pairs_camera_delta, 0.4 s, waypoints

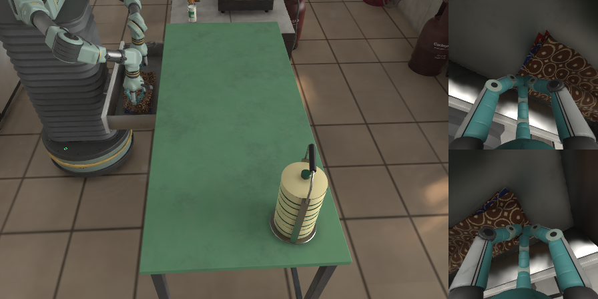R -425 -229 1693, -11 70 70, -83 33 -45, 1, tips 0 -11 144, 5 4 143, -6 5 143. L -451 -438 1877, -14 64 76, 88 43 -20, 0, tips 0 7 145, 5 -2 144, -9 -6 144. Base. Camera 1847, 1 -67 -74

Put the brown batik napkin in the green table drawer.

R: position x=-20 y=+8 z=+7 rotation rx=-0.2 ry=-2.6 rz=+2.8 grip=-1 thumb thumb_x=+0 thumb_y=+5 thumb_z=-2 index index_x=-6 index_y=-4 index_z=-4 middle middle_x=+5 middle_y=-5 middle_z=-3 | L: position x=-25 y=+11 z=+9 rotation rx=-0.2 ry=-3.6 rz=+2.6 grip=+1 thumb thumb_x=+0 thumb_y=-7 thumb_z=-3 index index_x=-9 index_y=+4 index_z=-5 middle middle_x=+8 middle_y=+5 middle_z=-5 | base forward=+0 left=+0 turn_left=+0.0
